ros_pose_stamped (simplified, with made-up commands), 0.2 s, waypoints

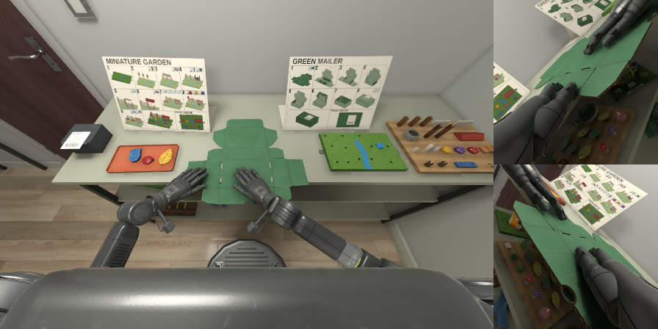R 343 -10 753, 27 19 -94, 77 54 33, 31, tips 55 104 74, 27 145 94, 4 156 98, -18 147 96, -40 123 85. L 342 219 755, 25 -16 -95, -78 55 -30, 32, tips 56 -104 75, 28 -144 94, 4 -156 99, -18 -146 96, -40 -123 85. Base. Head 0 55. Camera 74 0 1383, 55 0 -84, 0 -100 0
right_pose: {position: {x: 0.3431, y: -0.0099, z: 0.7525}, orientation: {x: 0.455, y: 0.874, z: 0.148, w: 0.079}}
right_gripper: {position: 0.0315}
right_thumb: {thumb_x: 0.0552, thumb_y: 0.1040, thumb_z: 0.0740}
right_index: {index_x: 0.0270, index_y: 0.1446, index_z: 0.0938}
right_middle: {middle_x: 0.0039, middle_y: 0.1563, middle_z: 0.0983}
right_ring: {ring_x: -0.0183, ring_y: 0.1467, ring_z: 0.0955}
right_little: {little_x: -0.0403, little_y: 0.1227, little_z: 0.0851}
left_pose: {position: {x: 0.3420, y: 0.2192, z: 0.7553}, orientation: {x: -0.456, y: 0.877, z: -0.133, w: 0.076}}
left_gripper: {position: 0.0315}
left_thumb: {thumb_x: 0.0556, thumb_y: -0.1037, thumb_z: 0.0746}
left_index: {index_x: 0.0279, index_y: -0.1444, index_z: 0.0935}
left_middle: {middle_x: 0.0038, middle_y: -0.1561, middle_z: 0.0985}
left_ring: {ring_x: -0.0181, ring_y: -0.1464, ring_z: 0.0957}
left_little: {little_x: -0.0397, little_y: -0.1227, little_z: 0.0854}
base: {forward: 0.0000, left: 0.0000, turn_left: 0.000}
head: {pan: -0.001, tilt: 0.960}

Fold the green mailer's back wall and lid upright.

right_pose: {position: {x: 0.3400, y: -0.0115, z: 0.7441}, orientation: {x: 0.456, y: 0.877, z: 0.131, w: 0.069}}
right_gripper: {position: 0.0158}
right_index: {index_x: 0.0272, index_y: 0.1409, index_z: 0.0980}
right_middle: {middle_x: 0.0059, middle_y: 0.1463, middle_z: 0.1088}
right_ring: {ring_x: -0.0163, ring_y: 0.1402, ring_z: 0.1026}
right_little: {little_x: -0.0401, little_y: 0.1235, little_z: 0.0846}
left_pose: {position: {x: 0.3388, y: 0.2199, z: 0.7488}, orientation: {x: -0.457, y: 0.879, z: -0.120, w: 0.062}}
left_gripper: {position: 0.0165}
left_thumb: {thumb_x: 0.0559, thumb_y: -0.1037, thumb_z: 0.0743}
left_index: {index_x: 0.0269, index_y: -0.1421, index_z: 0.0970}
left_middle: {middle_x: 0.0047, middle_y: -0.1432, middle_z: 0.1125}
left_ring: {ring_x: -0.0173, ring_y: -0.1397, ring_z: 0.1033}
left_little: {little_x: -0.0400, little_y: -0.1227, little_z: 0.0858}
